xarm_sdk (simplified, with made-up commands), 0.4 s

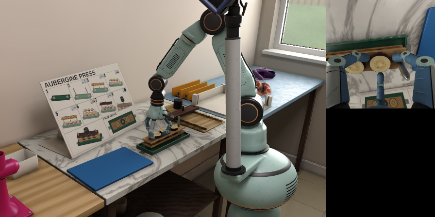R 335 151 52, 0 0 -100, 59 80 0, 56, tips 0 -35 137, 31 18 137, -32 18 137. Base. Camera -595 1218 721, 60 -72 -36, -75 -65 5
arm.set_servo_cartesian([334.9, 151.2, 52.4, 179.9, 0.1, 143.6])
arm.set_gripper_position(334)
arm.move_thumb(0.0, -35.1, 136.9)
arm.move_index(31.5, 18.5, 137.5)
arm.move_middle(-31.6, 17.8, 137.4)
base.move(0.0, 0.0, 0.0)

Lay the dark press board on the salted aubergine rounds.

arm.set_servo_cartesian([335.6, 148.2, 103.5, 179.7, 0.3, 143.3])
arm.set_gripper_position(342)
arm.move_thumb(0.0, -36.1, 138.0)
arm.move_index(33.5, 19.6, 140.5)
arm.move_middle(-33.5, 19.3, 140.4)
base.move(-0.1, 0.0, 0.0)
